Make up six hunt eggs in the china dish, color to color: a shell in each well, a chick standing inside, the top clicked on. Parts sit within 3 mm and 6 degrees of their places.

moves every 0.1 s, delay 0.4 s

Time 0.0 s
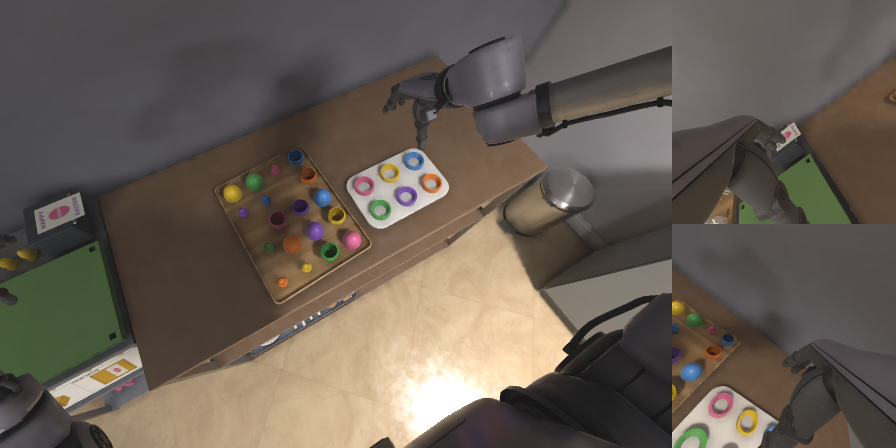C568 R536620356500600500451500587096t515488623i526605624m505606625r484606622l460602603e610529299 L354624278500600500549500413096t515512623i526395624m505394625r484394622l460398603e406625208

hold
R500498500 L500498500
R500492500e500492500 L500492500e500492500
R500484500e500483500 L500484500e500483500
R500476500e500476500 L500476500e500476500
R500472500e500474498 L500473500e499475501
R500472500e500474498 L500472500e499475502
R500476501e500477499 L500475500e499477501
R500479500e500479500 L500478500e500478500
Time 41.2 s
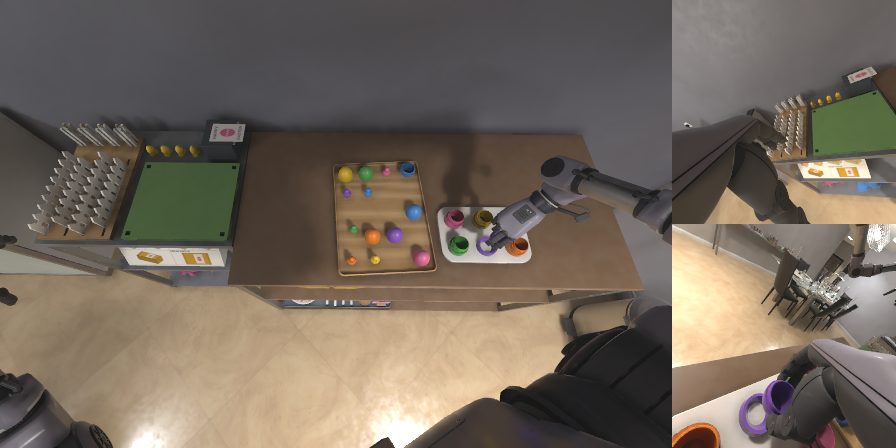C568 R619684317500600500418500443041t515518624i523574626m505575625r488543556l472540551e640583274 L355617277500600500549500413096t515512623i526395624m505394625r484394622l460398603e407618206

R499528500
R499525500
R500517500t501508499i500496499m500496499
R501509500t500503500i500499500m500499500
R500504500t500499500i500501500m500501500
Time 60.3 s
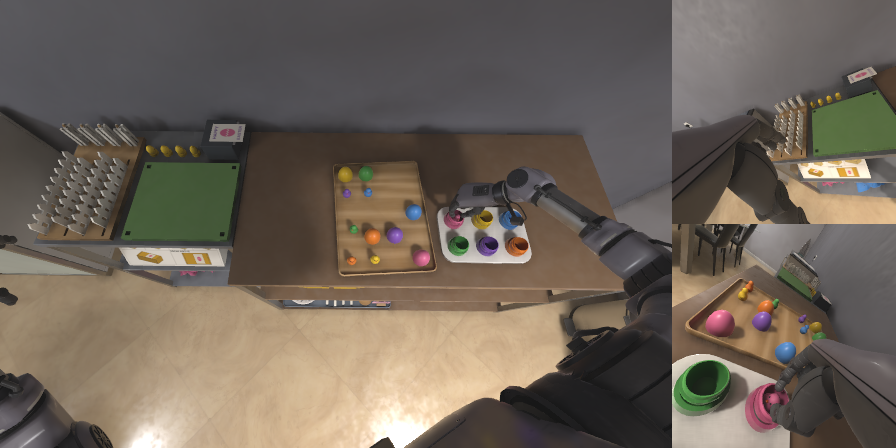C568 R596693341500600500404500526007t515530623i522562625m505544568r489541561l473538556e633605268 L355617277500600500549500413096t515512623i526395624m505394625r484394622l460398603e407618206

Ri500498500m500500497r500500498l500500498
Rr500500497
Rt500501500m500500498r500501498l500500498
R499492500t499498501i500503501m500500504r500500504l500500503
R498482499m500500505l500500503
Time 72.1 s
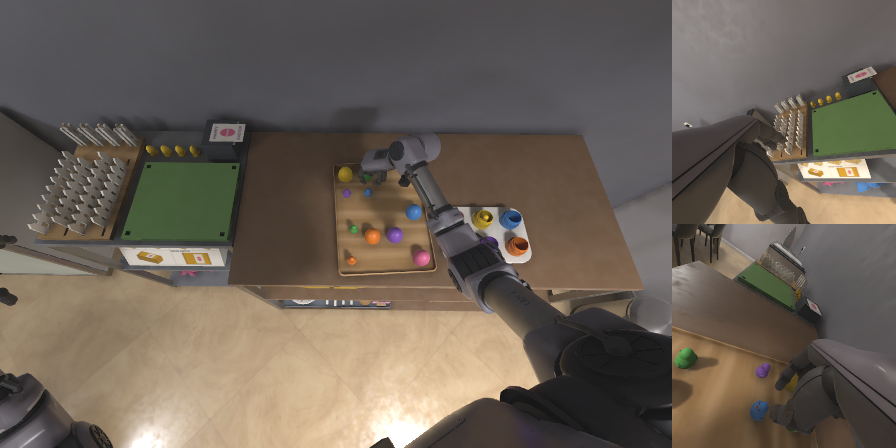C568 R528686365500600500406500534009t515530625i522563626m505543574r489540566l473537559e572635282 L355617277500600500549500413096t515512623i526395624m505394625r484394622l460398603e407618206

R500513500
hold
R500501500
Rt500503500i500497500
Rt500506500i499494500
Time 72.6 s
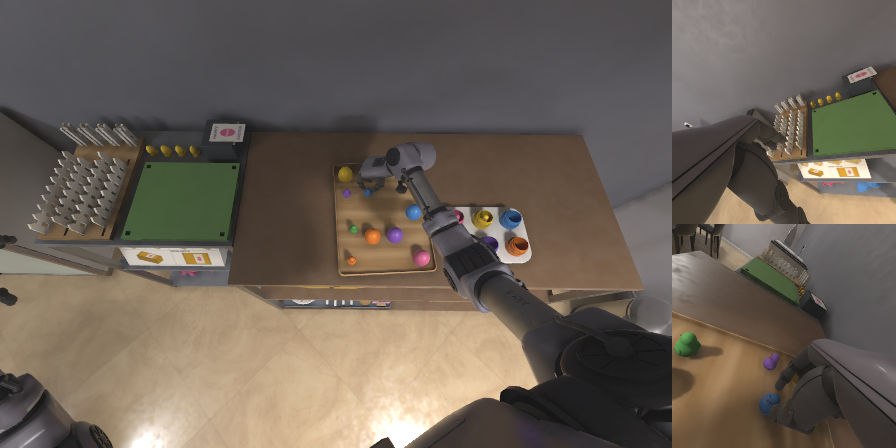C568 R528696365500600499406500534009t515530625i522563626m505543574r489540566l473537559e570635282 L355617277500600500549500413096t515512623i526395624m505394625r484394622l460398603e407618206

Rt500506500i499493500
Rt500506499i499493499
R500500500t501505498i500495498m500500499
Rt501506498i499495498m500500497r500501498l500501498
Rr500500497l500500498
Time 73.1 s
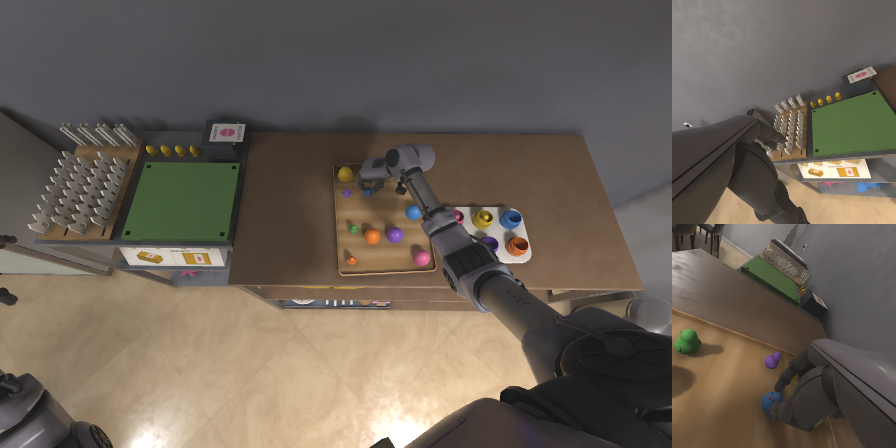C568 R528697365500600500406500534004t515533625i522560626m505543574r489540566l473537559e569635282 L355617277500600500549500413096t515512623i526395624m505394625r484394622l460398603e407618206

Rm500500497r500500497l500500497
Rm500500497r500500497l500500498
hold
hold
R500490500
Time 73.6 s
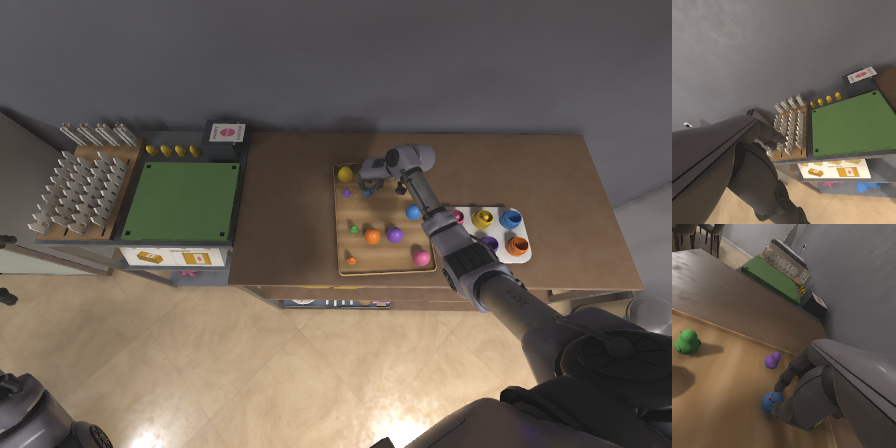C568 R528697365500600500406500534003t514534625i521559626m505543571r489540563l473538557e569635282 L355617277500600500549500413096t515512623i526395624m505394625r484394622l460398603e407618206

R501478500
R508465499
R518460497
R534469493
R547485489500500500500
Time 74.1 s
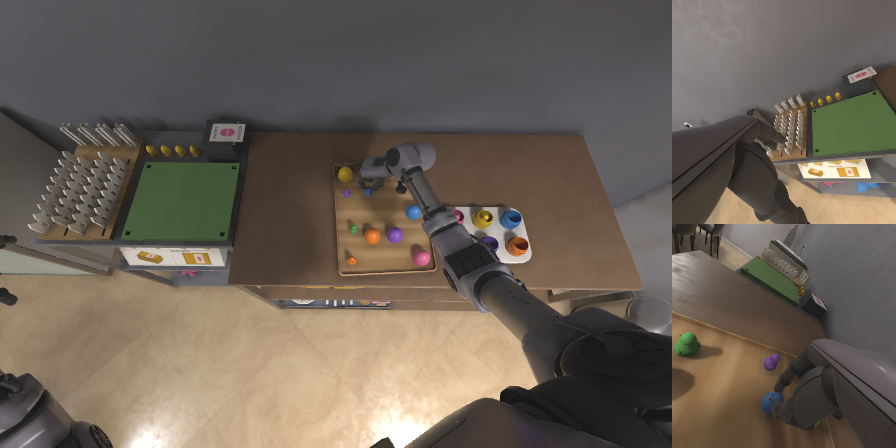C568 R527695365500600500406500534003t514534625i521559626m505543569r489540561l473538556e570635282 L355617277500600500549500413096t515512623i526395624m505394625r484394622l460398603e407618206

R555496487
R558499487
R558500488
R556500488
R556500487
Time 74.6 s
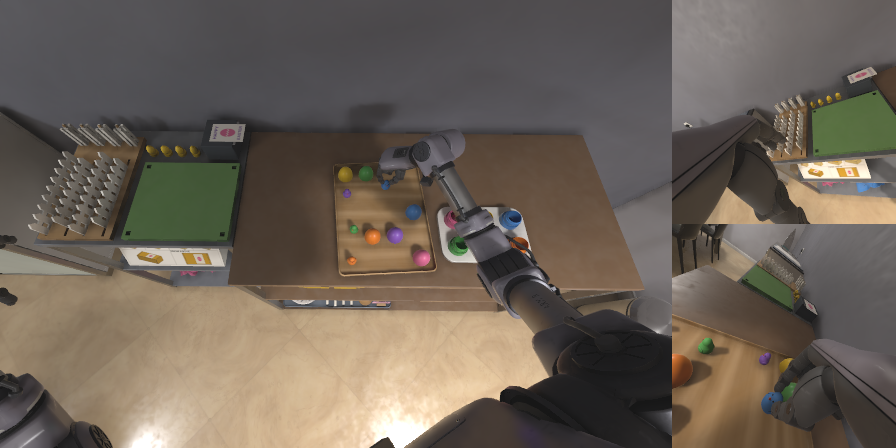C568 R543680362500600501406500535003t514534625i521559626m505543569r489540561l473538556e586634279 L355617277500600500549500413096t515512623i526395624m505394625r484394622l460398603e407618206

R556500487t502505499i499494498r500501499l500501499
R558500487
R558500488
R557500488
R556501487
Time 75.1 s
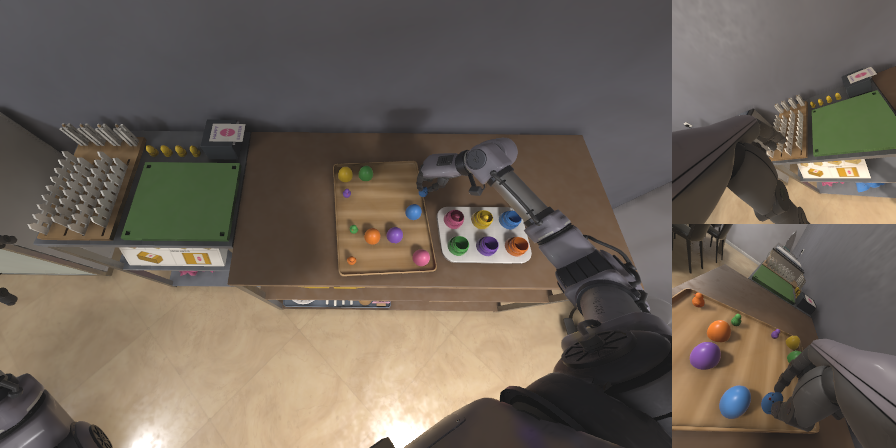C568 R571680356500600500406500534003t514534625i521559626m505543569r489541561l473538556e617620274 L355617277500600500549500413096t515512623i526395624m505394625r484394622l460398603e407618206

R556500487
R556500487
R556499488
R555499487
R556499487
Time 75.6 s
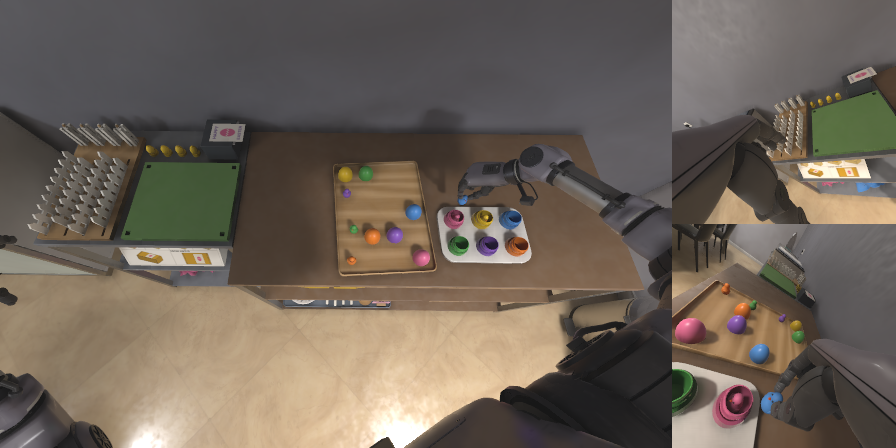C568 R601680349500600501406500534003t515533625i521559626m505543569r488541560l473539555e635595274 L355617277500600500549500413096t515512623i526395624m505394625r484394622l460398603e407618206

R553500488
R545501490
R532501492
R516500495
R506500498
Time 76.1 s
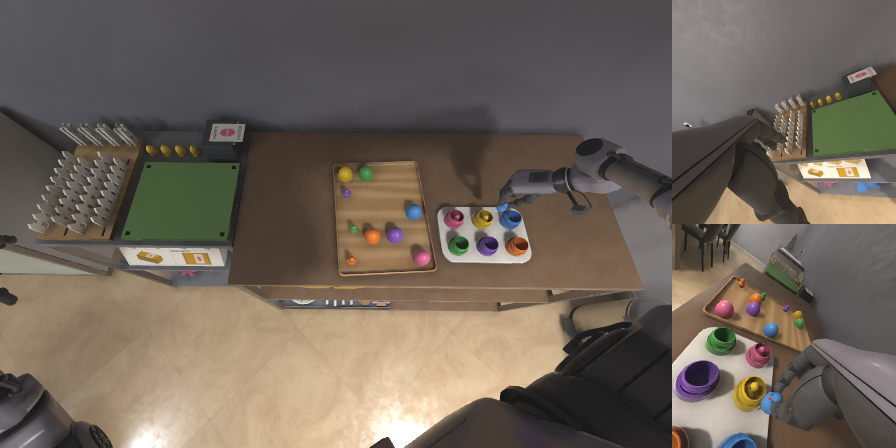C568 R630680343500600501406499535003t515533625i521559626m505543569r488541560l473539555e639583276 L355617277500600500549500413096t515512623i526395624m505394625r484394622l460398603e407618206

hold
hold
R500508500
R500516500
R499525499
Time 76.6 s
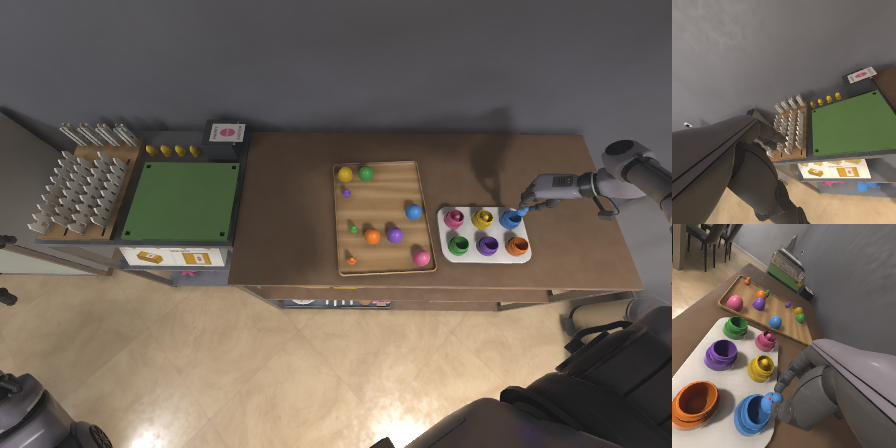C568 R641680341500600500406499535003t515533625i521559626m505543569r488541560l473539555e638586276 L355617277500600500549500413096t515512623i526395624m505394625r484394622l460398603e407618206

R500527500
R500523500
R499516500t501504499i500496499
R500509500500500499500t500501500i500499500
R500504500t500499500i500501500
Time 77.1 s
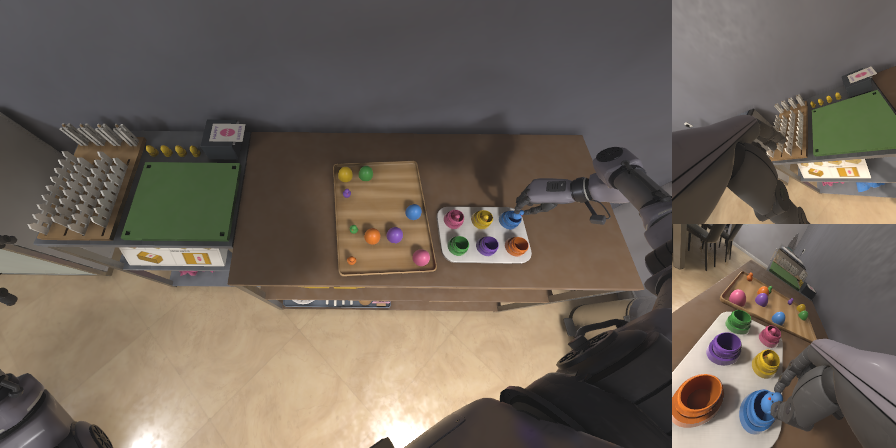C568 R641687340499600500406499535003t515533625i521559626m505543569r488541560l473539555e635594275 L355617277500600500549500413096t515512623i526395624m505394625r484394622l460398603e407618206

hold
Rt500499500i500501500
Rt500498500i500502500
Rt500496500i500504500
Rt500496500i500504500
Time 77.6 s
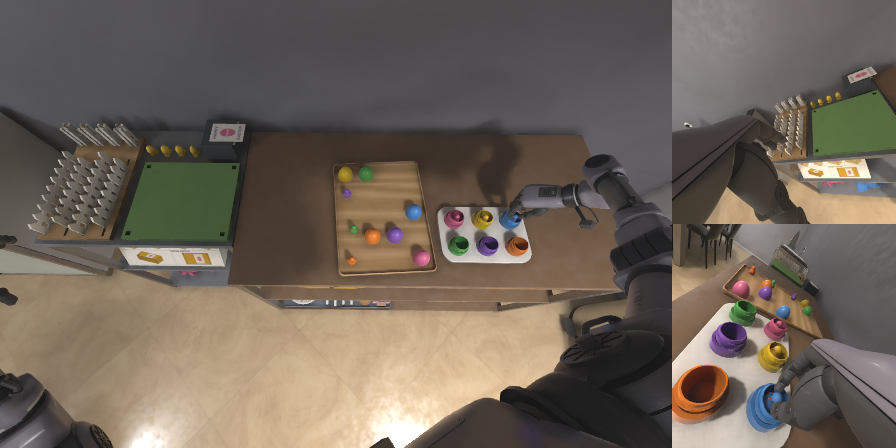C568 R641693340500600500406500535004t515533625i521559626m505543569r488541560l473539555e629603278 L355617277500600500549500413096t515512623i526395624m505394625r484394622l460398603e407618206

Rt500495500i500505500
hold
hold
R500499499t500494501i501506501
R499490500t500493501
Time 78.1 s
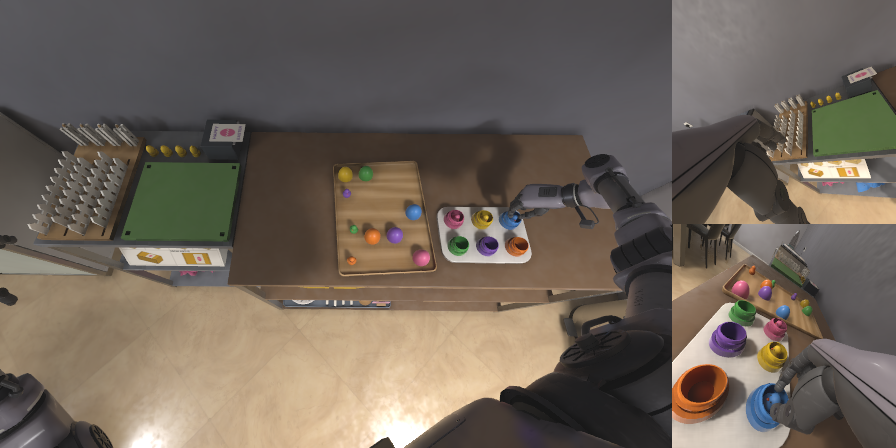C568 R641693340500600500406500535006t515531624i522561625m505543569r488541560l473539555e629602278 L355617277500600500549500413096t515512623i526395624m505394625r484394622l460398603e407618206

R495481500i501506501
R477481499t500499500i500501500m500500501r500500501l500500501
R456488498t500504500i500497500m500500503r500499503l500499503
R441495495m500500504r500499504l500499504
R440499495t500504500i500497500m500500504r500499504
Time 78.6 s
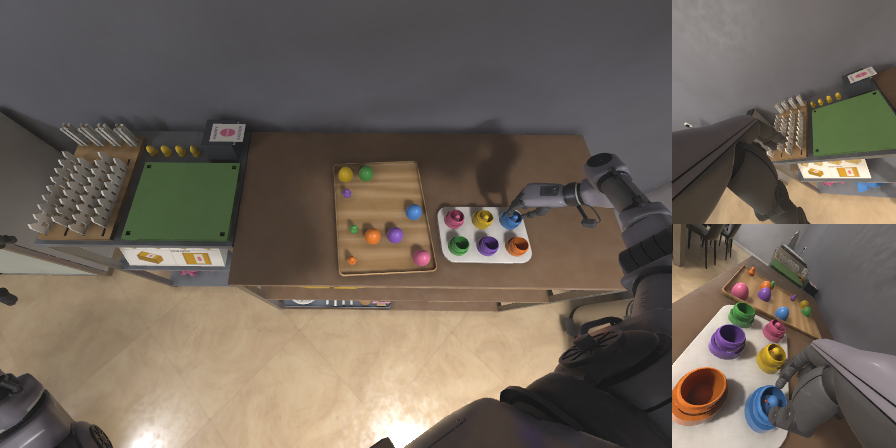C568 R641691340500600500406500535015t515525625i522566626m505543569r488541560l473539555e630601277 L355617277500600500549500413096t515512623i526395624m505394625r484394622l460398603e407618206

R441500496
R441500497r500500502l500500501
R441500497
R442500496
R440500496
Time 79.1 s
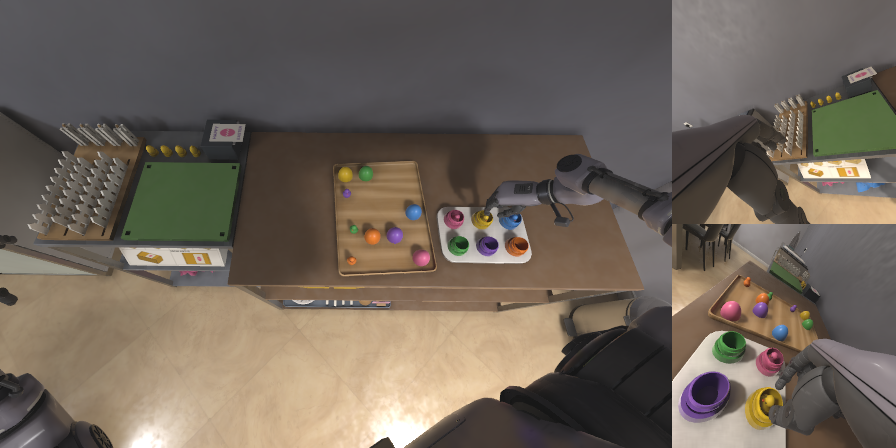C568 R617686338501600500406501535010t515529625i522564626m505543573r489540565l473538559e639584273 L355617277500600500549500413096t515512623i526395624m505394625r484394622l460398603e407618206

R441500497
R441500498
R441500498
R441500497
R441500497
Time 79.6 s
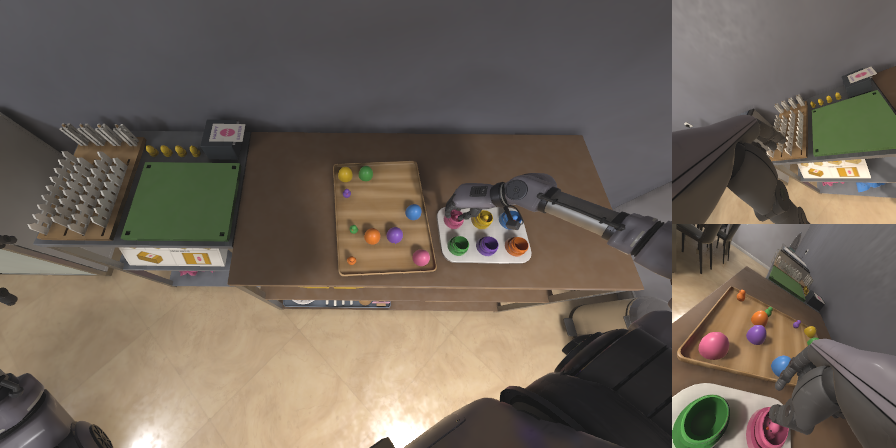C568 R587686336500600500406500534009t515529625i522563626m505543574r489540566l473538559e639592269 L355617277500600500549500413096t515512623i526395624m505394625r484394622l460398603e407618206

R441501497
R441500497
R442500496
R443500496
R442500496
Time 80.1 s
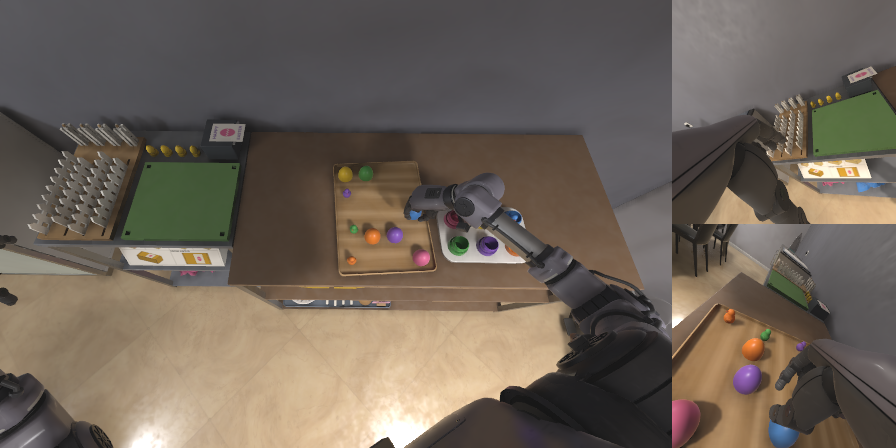C568 R557686335500600500406500535009t515530625i522563626m505543574r489540566l473538559e622623259 L355617277500600500549500413096t515512623i526395624m505394625r484394622l460398603e407618206

R444500497
R453500497
R465500498
R482500499
hold
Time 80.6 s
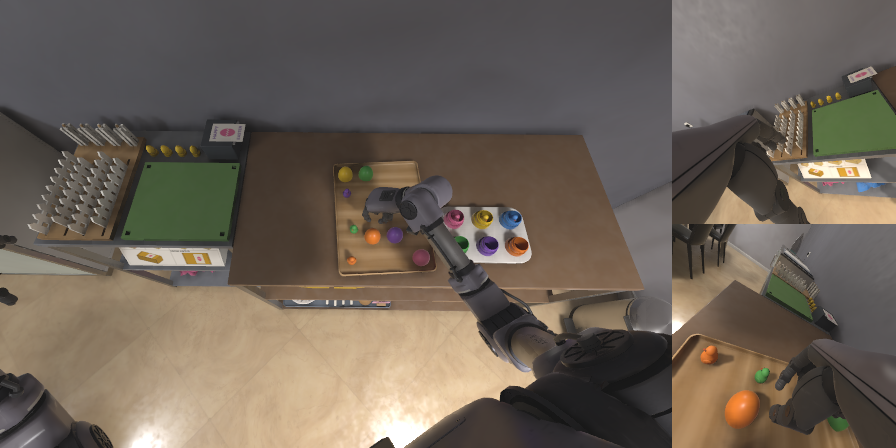C568 R527686333500600500406500535009t515530625i522563626m505543574r489540566l473538559e587644254 L355617277500600500549500413096t515512623i526395624m505394625r484394622l460398603e407618206

hold
hold
hold
hold
R500512500
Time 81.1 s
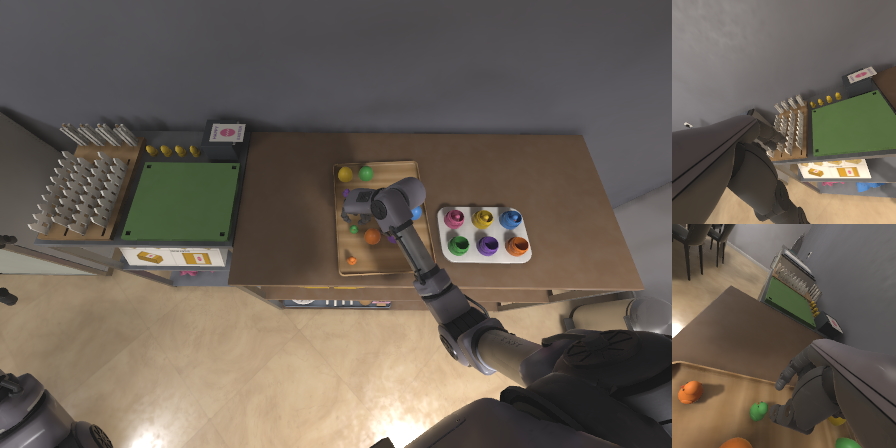C568 R515686332500600500406500535009t515530625i522563626m505543574r489540566l473538559e568647252 L355617277500600500549500413096t515512623i526395624m505394625r484394622l460398603e407618206

R500523500
R500527499
R500522500
R500513500
hold
hold
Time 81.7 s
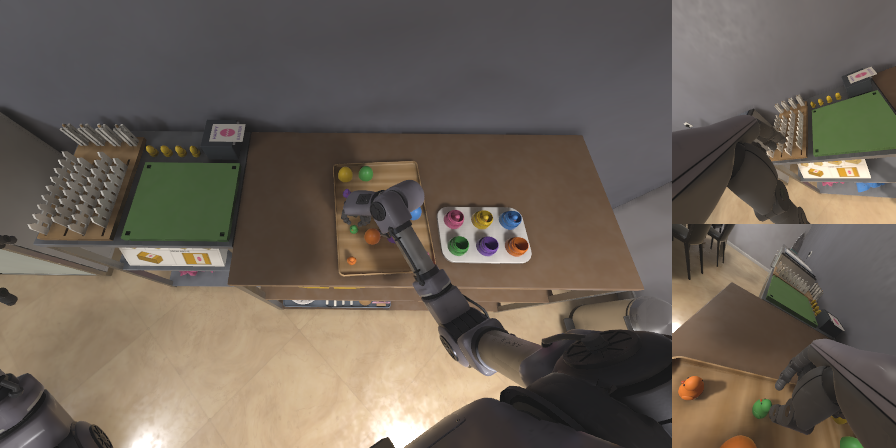C568 R515691332500600500406500535009t515530625i522563626m505543574r489540566l473538559e568647251 L355617277500600500549500413096t515512623i526395624m505394625r484394622l460398603e407618206

Rt500503500i500497500
Rt500506500i499494500
Rt500506500i499494500
Rt500506499i499493499
Ri500495498
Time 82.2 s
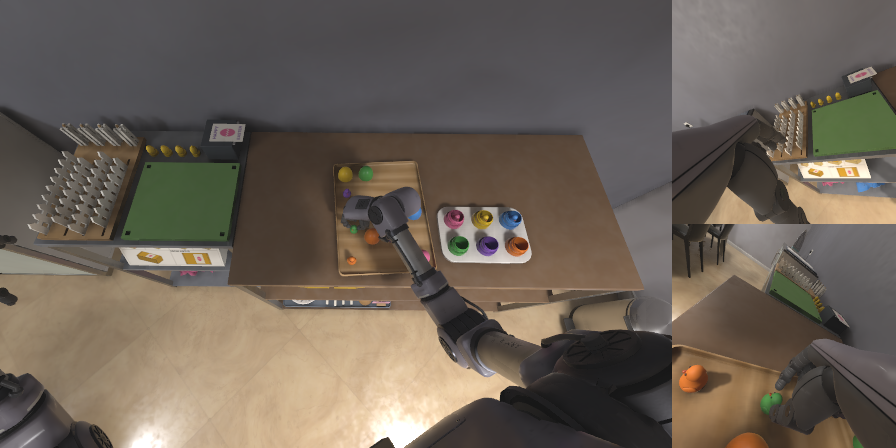C568 R515697332500600500406500535009t515530625i522563626m505543574r489540566l473538559e567647251 L355617277500600500549500413096t515512623i526395624m505394625r484394622l460398603e407618206

Rt501506498i500495498m500500498r500500497l500500498
Rm500500497
Rm500500497r500500497l500500497
Rm500500497r500500497
hold
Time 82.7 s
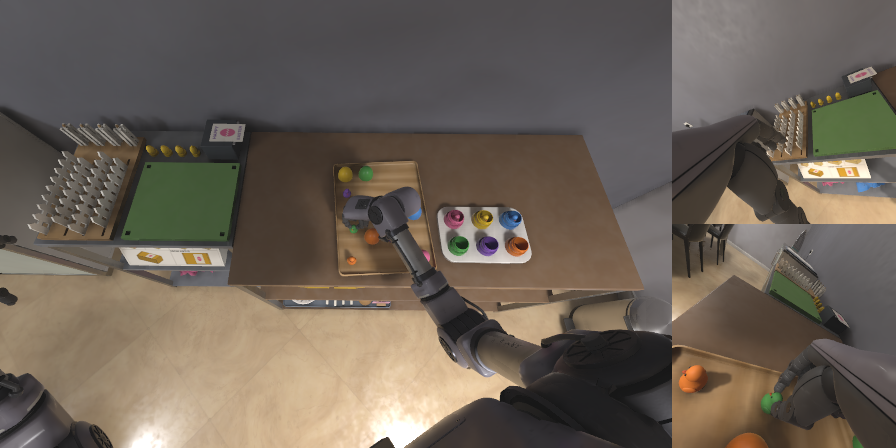C568 R515697332500600500406500535003t514534625i521559626m505543574r489540566l473538559e567647251 L355617277500600500549500413096t515512623i526395624m505394625r484394622l460398603e407618206

hold
R500491500m500500499r500501499l500501499
R501480500
R508465499500497500500
R517459497500493500500
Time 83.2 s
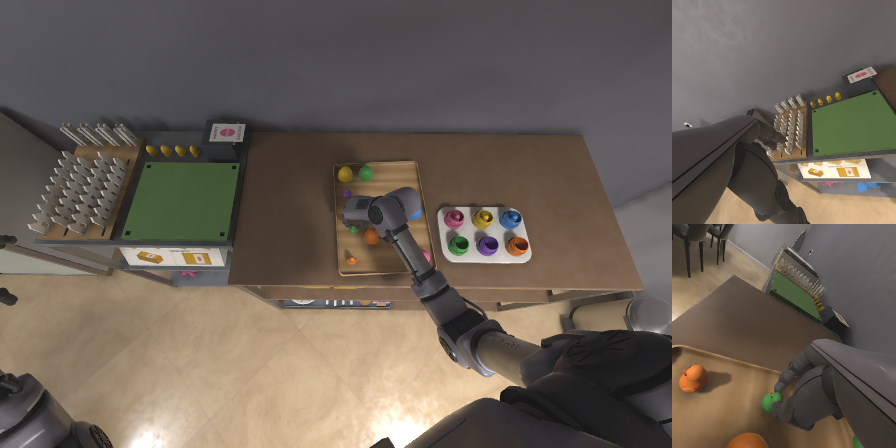C568 R515697332500600500406500535002t514534625i521559626m505543569r489540561l473538556e567647251 L355617277500600500549500413096t515512623i526395624m505394625r484394622l460398603e407618206

R534467494500488500500
R548484492499485500500
R558495490499483500500
R560498490499482500500
R559500489499482500500
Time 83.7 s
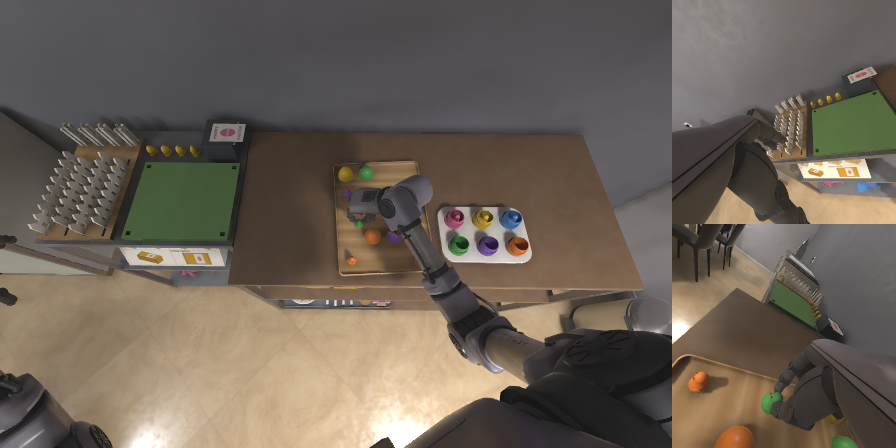C568 R519683331500600501404500529002t514534625i521559626m505543569r488541560l473539555e572646253 L355617277500600500549500413096t515512623i526395624m505394625r484394622l460398603e407618206

R558500489499482500500
R559500489500482501500
R560500490500482501500
R558501490499482500500
R557500490499482500500
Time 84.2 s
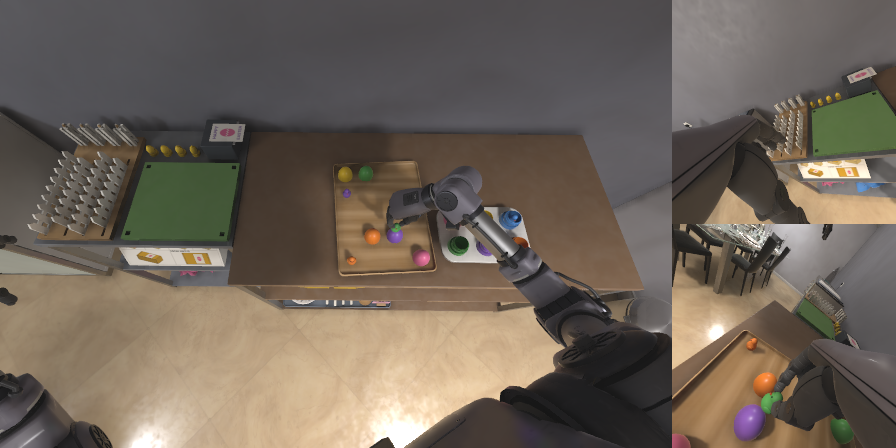C568 R545680327501600500400501502002t514534625i521559626m505543568r488541560l473539555e610631260 L355617277500600500549500413096t515512623i526395624m505394625r484394622l460398603e407618206

R557500490499483500500
R557499490500483500500
R547499492500486500500
R533499494499490500500
R517500496499494500500
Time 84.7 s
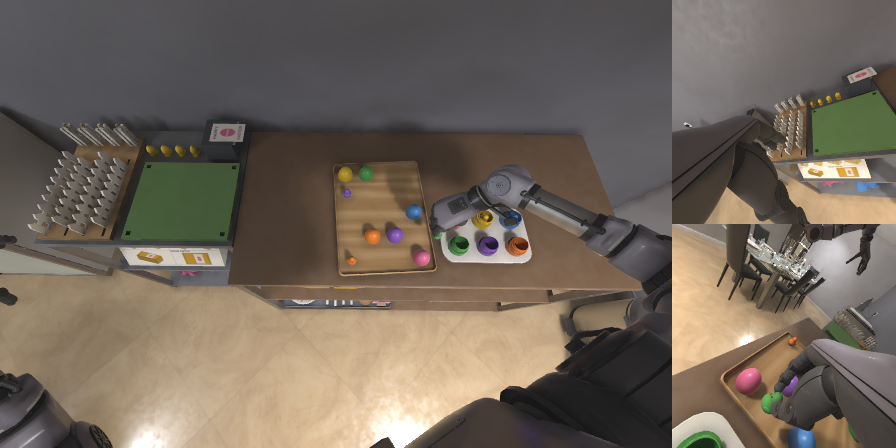C568 R578680321500600500405500467002t514534625i521559626m505543568r488541560l473539555e635600268 L355617277500600500549500413096t515512623i526395624m505394625r484394622l460398603e407618206

Rt502505499i499494498
hold
hold
R500508500
R501517500
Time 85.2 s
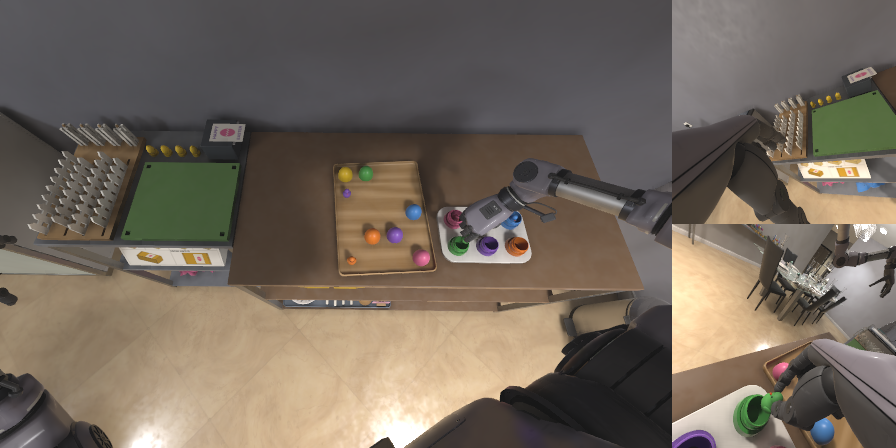C568 R595680318500600500413500450002t514534625i521559626m505543568r488541560l473539555e639582275 L355617277500600500549500413096t515512623i526395624m505394625r484394622l460398603e407618206

R500525499
R500527500
R500523501
R500516500t501504499i499496499
R500509501t501501500i500499500
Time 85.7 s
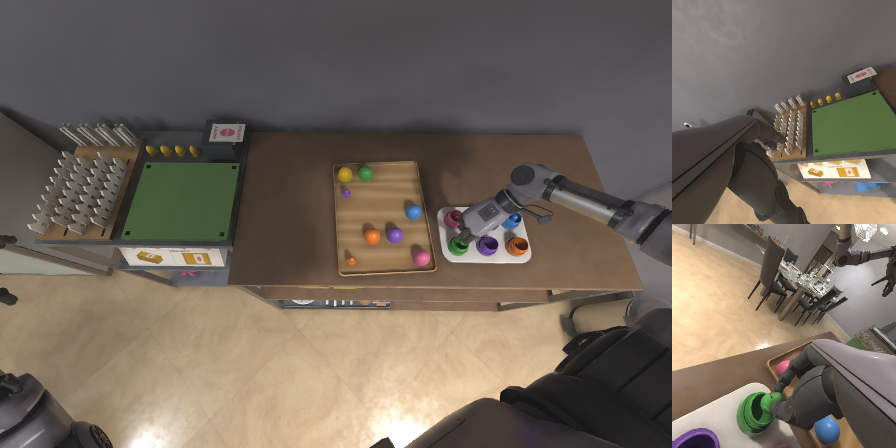C568 R596684318500600500413500450003t515534625i521559626m505543568r488541560l473539555e639589272 L355617277500600500549500413096t515512623i526395624m505394625r484394622l460398603e407618206

R500504500t500499500i500501500
R500501500
Rt500499500i500501500
Rt500498500i500501500
Rt500496500i500503500
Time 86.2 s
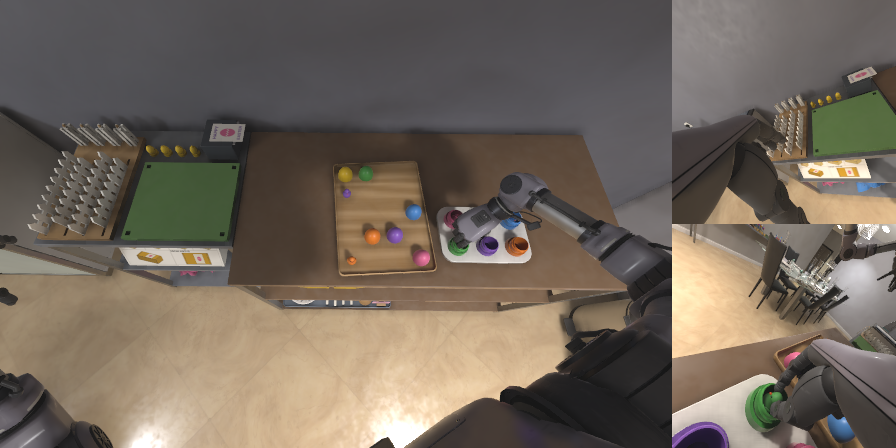C568 R596693318500600500413500450004t515533625i522560626m505543568r488541560l473539555e634604266 L355617277500600500549500413096t515512623i526395624m505394625r484394622l460398603e407618206

Rt500496500i500504500
Rt500496500
Rt500496500i501505500
Rt499495501
hold
